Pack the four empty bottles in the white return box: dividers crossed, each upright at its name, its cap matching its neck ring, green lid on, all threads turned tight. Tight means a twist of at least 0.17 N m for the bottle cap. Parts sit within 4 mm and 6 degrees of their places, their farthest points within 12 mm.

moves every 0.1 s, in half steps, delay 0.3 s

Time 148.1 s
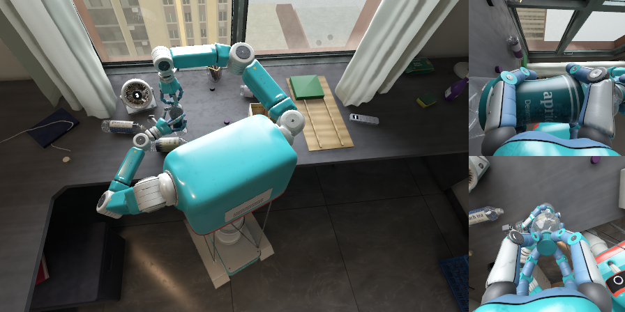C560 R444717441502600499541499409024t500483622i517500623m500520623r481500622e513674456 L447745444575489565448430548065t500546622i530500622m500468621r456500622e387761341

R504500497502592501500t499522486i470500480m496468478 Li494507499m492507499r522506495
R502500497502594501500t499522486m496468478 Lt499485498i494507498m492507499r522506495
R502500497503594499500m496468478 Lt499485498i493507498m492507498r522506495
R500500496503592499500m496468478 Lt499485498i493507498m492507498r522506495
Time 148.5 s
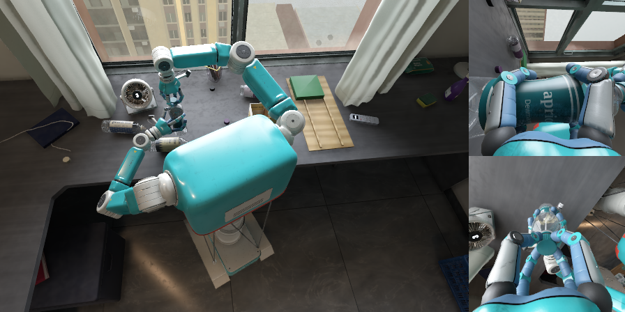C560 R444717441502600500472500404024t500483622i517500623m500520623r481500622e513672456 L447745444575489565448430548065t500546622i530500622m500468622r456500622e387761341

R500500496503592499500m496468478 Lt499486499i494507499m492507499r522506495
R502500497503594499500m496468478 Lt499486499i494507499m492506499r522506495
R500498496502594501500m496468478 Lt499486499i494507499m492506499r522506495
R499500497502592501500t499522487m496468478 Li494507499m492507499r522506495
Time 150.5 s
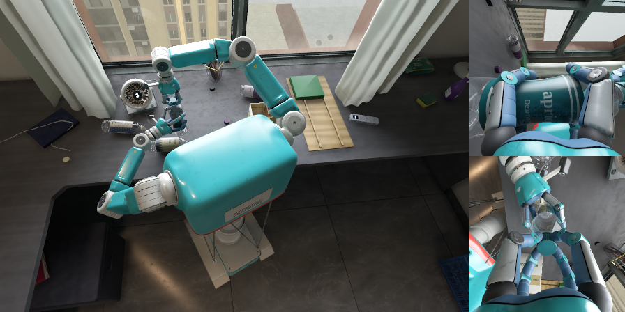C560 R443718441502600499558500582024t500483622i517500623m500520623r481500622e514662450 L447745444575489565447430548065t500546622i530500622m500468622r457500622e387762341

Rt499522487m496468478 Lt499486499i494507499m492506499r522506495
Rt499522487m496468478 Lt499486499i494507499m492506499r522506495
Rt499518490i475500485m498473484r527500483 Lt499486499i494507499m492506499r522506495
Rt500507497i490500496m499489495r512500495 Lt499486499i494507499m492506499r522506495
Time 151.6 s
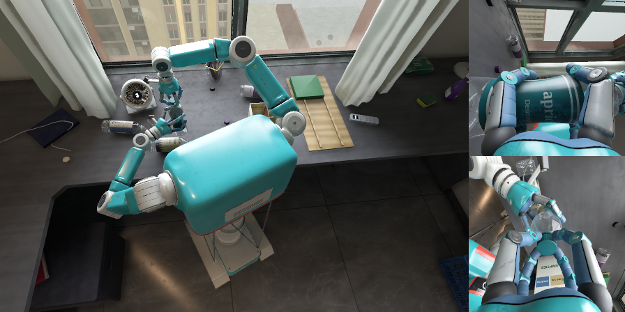C560 R443718441502600499578499562029t500480623i520500623m500522623r478500623e514661449 L447745444575489565447430548065t500546622i529500622m500468622r457500622e387761340

Lt499486499i494507499m492506499r522506495
R503496499500498500500 Lt499486499i494507499m492506499r522506495
R503494499500478500500 Lt499486499i494507499m492506499r522506495
R505492498500452500500e504500505 Li494507498m492506498r522506495
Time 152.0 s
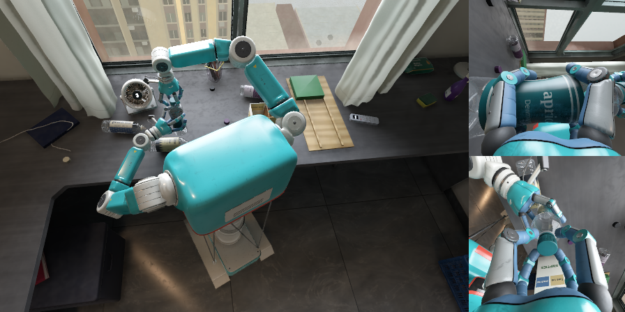C560 R443718441502600499578499562039t500474623i526500623m500526623r473500623e514661449 L447745444575489565447430548065t500546622i530500622m500468622r457500622e387761341

R504492497498422499500e503506506 Li494507498m492506498r522506495
R502494497497398501500e500516512 Li494507498m492506498r522506495
R501498498497386501500 Lt499485499i494507499m492506499r522506495
R500498500498382499500 Li494507499m492506499r522506495
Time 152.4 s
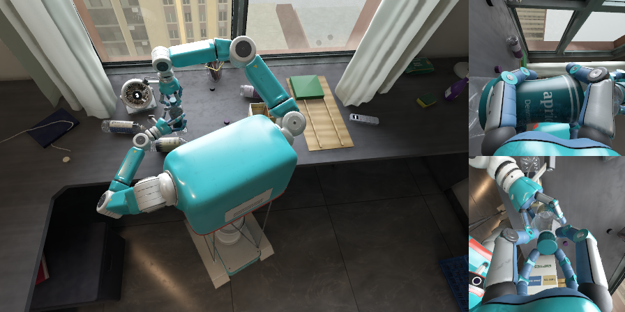C560 R443717441502600500566499575040t500474623i527500623m500527623r474500623e514661450 L447745444575489565447430548065t500546622i530500622m500468622r457500622e387761341

R501498498498382499500e497520510 Lt499485498i494507499m492506499r522506495
R501498498496382500500 Lt499486498i494507498m492506499r522506495
R501496498496382500500 Lt499486498i494507498m492506499r522506495
R501498498498382499500e494518506 Li494507498m492506499r522506495
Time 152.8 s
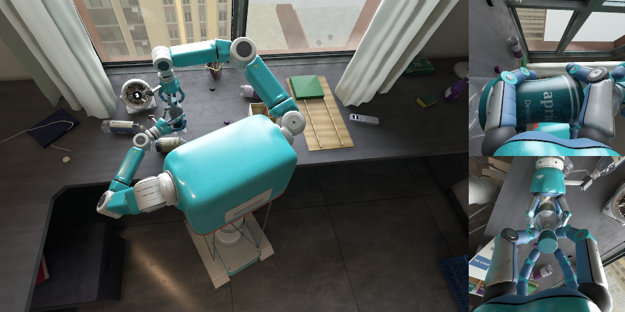C560 R443717441502600500491500600040t500474623i527500623m500527623r474500623e514665453 L447745444575489565447430548065t500546622i529500622m500468621r456500622e387761341

R501498498498382499500 Lt499486499i495507499m492506499r522506495
R501498498497382501500 Lt499486499i495507499m492506499r522506495
R501496498497384501500e497514505 Lt499486499i495507499m492506499r522506495
R501496498498382499500 Lt499486499i494507499m492506499r522506495
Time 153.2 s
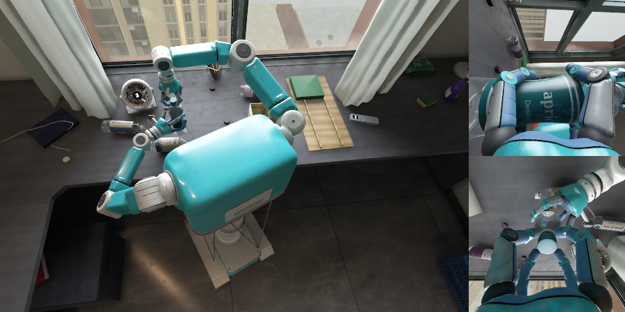C560 R443717441502600500417502556040t500474623i527500623m500527623r474500623e513670455 L447745444575489565447430548065t500546622i529500621m500468621r457500622e387761341

R501496498498382499500 Lt499486499i494507499m492506499r522506495
R501498498498382499500e496512503 Lt499486499i494507499m492506499r522506495
R501498498498382499500 Lt499485499i494507499m492506499r522506495
R501498498498382499500 Lt499485498i494507498m492506499r522506495
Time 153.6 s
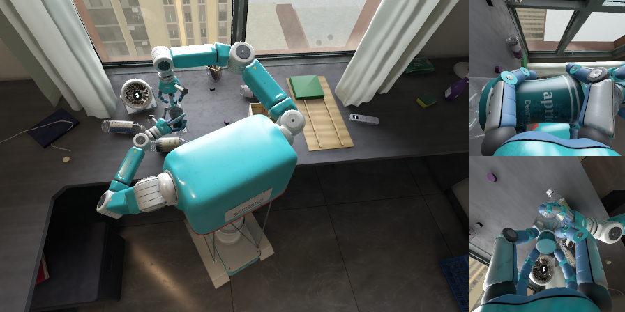C560 R443717441502600500404501472040t500474623i527500623m500527623r474500623e513673456 L447745444575489565447430548065t500546622i529500622m500468621r457500622e387761341

R501498498496382500500 Lt499485498i494507498m492506499r522506495
R501498498496384500500e501508503 Lt499486498i494507498m492506499r522506495
R501498498498384499500 Lt499486499i494507499m492506499r522506495
R501496498498382499500 Lt499486499i495507499m492506499r522506495
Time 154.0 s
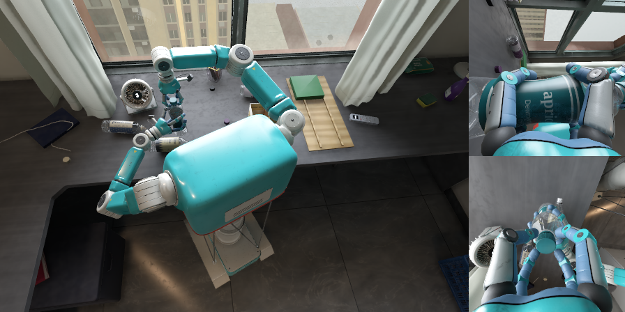C560 R443717441502600500460501408040t500474623i527500623m500527623r474500623e512676457 L447745444575489565447430548065t500546622i529500622m500468621r456500622e387761341

R501496498497382501500 Lt499486499i495507499m492506499r522506495
R501498498497384501500e499506502 Lt499486499i494507499m492506499r522506495
R501498498498404499500e505488498 Lt499486499i494507499m492506499r522506495
R501496498498430499500 Lt499486499i494507499m492506499r522506495
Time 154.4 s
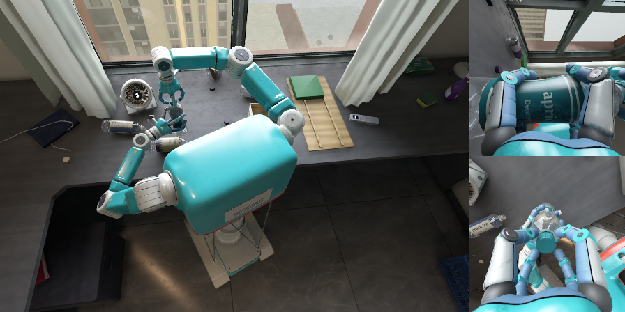C560 R443717441502600500545499411040t500474623i527500623m500527623r474500623e511679457 L447745444575489565447430548065t500546622i529500622m500468621r457500622e387761341

R501496498500460500500 Lt499485498i494507498m492506499r522506495
Lt499485498i494507498m492506499r522506495
Lt499486498i494507498m492506499r522506495
Lt499486499i494507499m492506499r522506495
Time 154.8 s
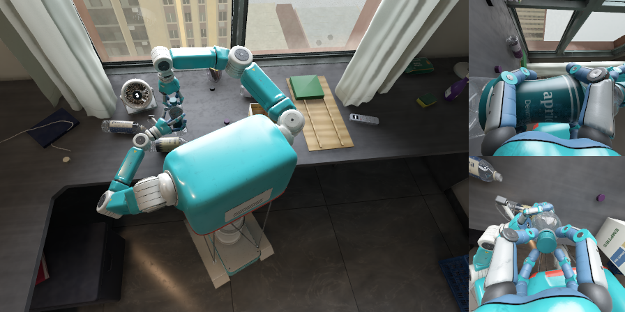C560 R443717441502600500592498462040t500474623i527500623m500527623r474500623e511678457 L447745444575489565447430548065t500546622i529500622m500468621r457500622e387761341

Rt500502501i496500500m500497500r502500501 Lt499486499i495507499m492506499r522506495
Rt500504501i494500500m500495500r504500501 Lt499486499i495507499m492506499r522506495
Rt500504500m500495500r504500500 Lt499486499i494507499m492506499r522506495
Rt500506500i494500500m500495500r506500500 Lt499486499i494507499m492506499r522506495
Rt500506500i494500500m500495500r506500500 Lt499486499i494507499m492506499r522506495
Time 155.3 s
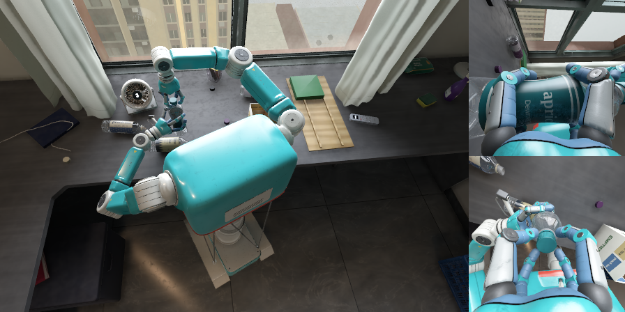C560 R443717441502600500594498467039t500474623i526500623m500526623r474500623e511678457 L447745444575489565447430548065t500546622i529500622m500468622r457500622e387761341

Rt500501500i499500500m500495500r506500500 Li494507498m492506499r522506495
Rm500495500r501500499 Lt499486498i494507498m492506499r522506495
R501498498t500511495i484500493m500487494r514500493 Lt499486498i494507498m492506499r522506495
Rt500522489i470500483m500475485r527500484 Lt499486499i495507499m492506499r522506495
